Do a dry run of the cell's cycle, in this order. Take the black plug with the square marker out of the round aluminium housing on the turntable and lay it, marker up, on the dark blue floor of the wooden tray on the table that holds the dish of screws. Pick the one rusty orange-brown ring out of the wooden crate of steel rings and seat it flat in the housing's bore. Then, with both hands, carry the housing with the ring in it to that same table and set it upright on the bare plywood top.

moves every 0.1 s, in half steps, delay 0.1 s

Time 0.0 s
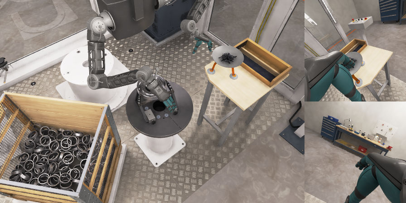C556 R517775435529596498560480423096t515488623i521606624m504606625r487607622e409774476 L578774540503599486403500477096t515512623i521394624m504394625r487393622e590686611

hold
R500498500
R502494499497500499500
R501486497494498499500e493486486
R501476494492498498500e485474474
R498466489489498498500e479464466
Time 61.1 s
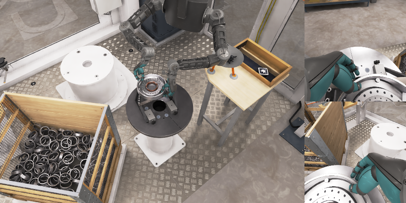C556 R469834528516582445415540535016t515529624i524560625m507561625r490540566e442795625 L513833495443582500442459570017t515469624i524437625m506438625r490460566e613788539

Ri500495500m500496500 Li500503500m500504500
Ri500495500m500496500 Li500503500m500505500
Rm500496500 Li500504500m500505500
Ri500500499m500495500 Lm500505500
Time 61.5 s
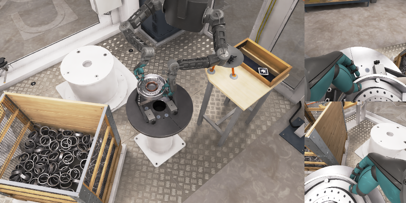C556 R469834528516582445416540535013t515528624i524555626m507557625r490540566e442795625 L513833495443582500442459570015t515471624i524440625m506444625r490460566e613788539

Rm500495500 Li500504500m500505500
Rt500502500i500498499m499500500 Li500504500m500502500
Rt502518495i498490497m499494496r500500499 Lm500499500
Rt504534486i496482493m499487491r500500497 Li500504500
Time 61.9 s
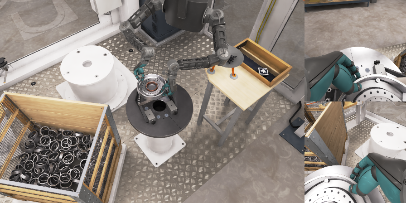C556 R469834528516582445415540535009t515530624i524554625m506553625r490540566e441795625 L513833495443582500442459570011t515472624i524445625m507447626r490460566e613788539

Rt506543478i494477489m499481488 Li500504501
Rt505541478r500500497 Lt501492498i499502499m500504498
Rr500500497 Lt502475492i497509495m499512494r500500497
Lt505461482i496516490m498519489
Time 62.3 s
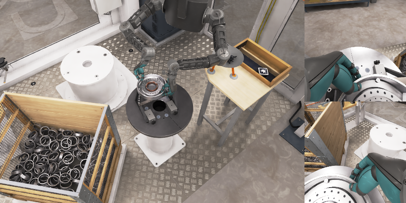C556 R469834528515583446415539536005t516532624i524553625m506553624r490540562e442794624 L513833495443582500442459570007t515470624i524448626m507447625r490460566e613788539

Rr500500497 Lt506458477i496518489m497521487r500500497
R497498499 Li498517491r500500497
R497484499t504540479i494478488r500501497 L500486500t506459478r500500497
R498468497e491484504 L501468497i498515492m497522486r500500497
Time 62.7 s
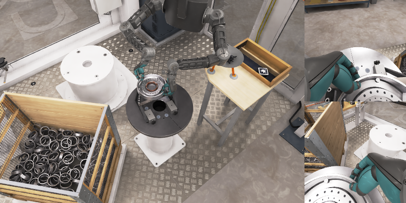C556 R470834529514583446415538537005t516533623i524553625m505553624r490541559e442794623 L513833495444583499441461570004t515467623i522450623m507447625r490460562e613788538

R498452487497494495500e493476497 L503452486502498503500r500500497
R498442468494492494500t504539479r500501498e499474488 L504442471501496504500
R499438445494490494500e512474475 L511444452501494504500i496515493m497523485r500499497
R502446428494488494500e526474463 L517444440502492506500
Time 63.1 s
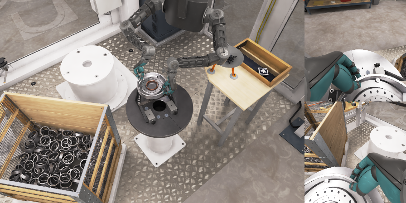C556 R470827525515583447414538535005t516533623i523553625m505553624r490542556e443790621 L514827493445583497438461569003t515467623i524450623m507447625r490460559e612785538

R503450418494486494500e534470458 L522448432502492506500
R504454417494486494500e537468458 L521452431501492504500i499517491r500499499
R501460430494488494500e532474466 L515458439501492504500
R499466445494490494500e525480476 L510466454502494506500
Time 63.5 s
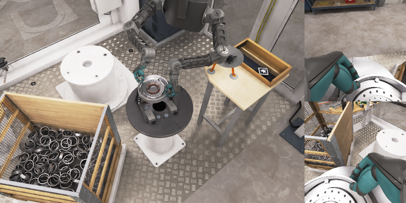C556 R471819508520584449412538529005t516533623i523553625m505553624r490542556e454783609 L518818479445583493433461564003t514467623i522450624m506447625r490458556e609780537

R496476469e509490492 L506476474i497514493r499499499
R497484488e495498503
R496488498494496494500e489502505 Li496512494m497523485
R495488496t503539480i494476487r500501500e487502509 L500488493501502504500
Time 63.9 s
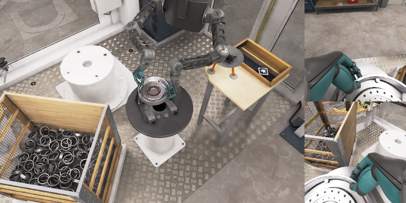C556 R472817504520584449412538527005t516533623i523553625m505553624r490542556e457781607 L519817476445583492432461562003t515467624i527451624m507448625r489457556e609779537

Re488502508
L500486493
L501488494502502506500
L501488494
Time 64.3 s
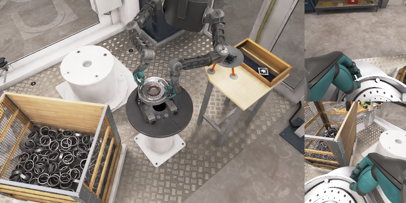C556 R472817504520584449411538527005t516533623i524553625m505553624r490543556e456781607 L519817476445583492432462562003t515467624i526450624m507447625r489457556e609779537

B500500504
B500500513
B500500523
B500500533
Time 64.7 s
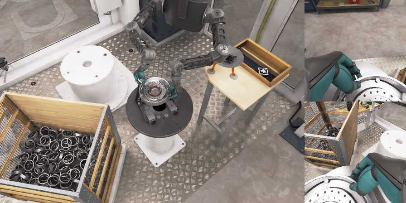C556 R475817502521584449411538525005t516533623i524553625m505553624r490543556e457781605 L522817476445583490431461561003t515467624i526450624m507447625r489457556e610779537

B499500543
B499500552
Lt507459477m497523484 B500500559
Rt502539480m500482490 B500500566
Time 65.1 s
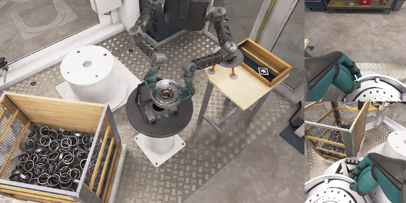C556 R496817493528584453408538513005t516533623i524553625m505553624r490543556e464781593 L547817472447583483423461551003t515467624i526450624m507447625r489457556e624779544

B500500572
B500501577
R499488498 B499501580
B499500582
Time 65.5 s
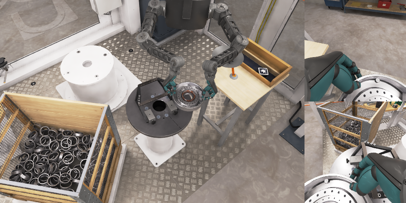C556 R532817482537584460408538493005t515533623i524553625m505553624r490543556e479781574 L586817473452583472414461533003t515467624i526450624m507447625r489457556e646779560

B500500583
B500500583
R498486494 B500501581
B500501578
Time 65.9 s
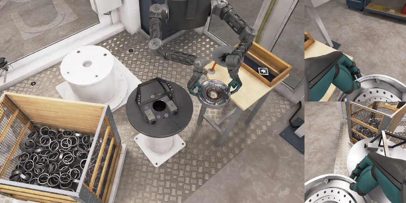C556 R575817480546584470412538471005t515533623i524553625m505553624r490543556e501781557 L629817485460583461409461512003t515467624i526450624m507447625r489457556e666779583

B499500574
Lt508458477i493513493m497524483 B499500569
B500501563
Rt501538480i494475486 B500501555
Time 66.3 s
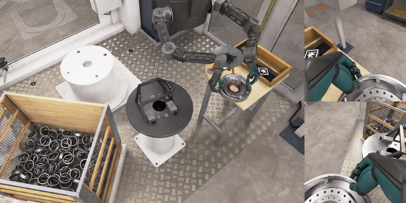C556 R612817488551584481420538453005t515533623i524553625m505553624r490543556e524781547 L664817504469583454408461492003t515467624i527450624m507448625r489457556e680779608

B500500547
B500500538
B500500528
B500500518
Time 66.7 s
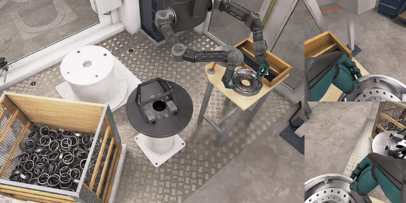C556 R633817496553584488427538443005t515533623i523553625m505553624r490543556e540781542 L683817518475583450410461480003t515467624i527450624m507447625r489457556e685779626

hold
hold
hold
hold
